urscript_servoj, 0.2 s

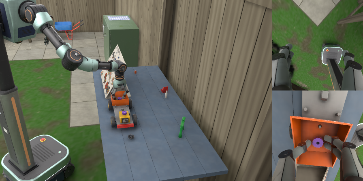R joints -3 49 69 52 -73 -165, 374 -588 883, 1 0 -100, -85 52 -1, 34, tips 0 -26 145, 12 24 146, -12 25 146. L joints 20 16 88 15 -108 89, 515 334 990, 0 0 -100, 0 -100 0, 126, tips 0 75 145, 12 -74 147, -12 -74 147. Torso joints 883. Base. Camera -704 -1509 1778, 70 51 -51, 61 -79 4
servoj([-0.0493, 0.8638, 1.2120, 0.9114, -1.2810, -2.8778]) # right
rq_move(187) # right
set_thumb([0.000, -0.026, 0.145]) # right
set_index([0.012, 0.024, 0.146]) # right
set_middle([-0.012, 0.025, 0.146]) # right
servoj([0.3508, 0.2730, 1.5414, 0.2693, -1.8927, 1.5610]) # left
rq_move(0) # left
set_thumb([0.000, 0.075, 0.145]) # left
set_index([0.012, -0.074, 0.147]) # left
set_middle([-0.012, -0.074, 0.147]) # left
set_torso([0.883])
set_base([0.000, 0.000, 0.0000])

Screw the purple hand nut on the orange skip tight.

servoj([-0.0438, 0.8634, 1.2066, 0.9133, -1.2866, -2.8784]) # right
set_base([0.000, 0.000, -0.0001])
